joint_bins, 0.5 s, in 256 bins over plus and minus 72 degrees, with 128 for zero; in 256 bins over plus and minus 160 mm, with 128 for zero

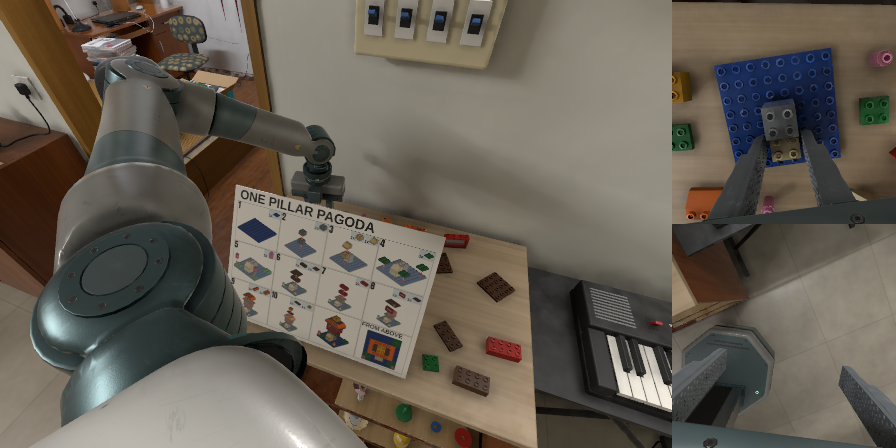R joints 101 62 -84 133 -75 98 -108, 431 -293 1105, 0 0 -100, 0 -100 0, 128. L joints 93 81 -122 98 -94 61 -121, 457 600 828, 0 0 -100, 66 -75 0, 40. Torso joints 747. Base. Head 52 45. Camera 104 65 1475, 43 56 -71, 79 -61 0

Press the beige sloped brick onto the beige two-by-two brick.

128 128 128 128 128 128 128 255 133 131 136 146 124 142 192 84 128 128 128 128 128 128
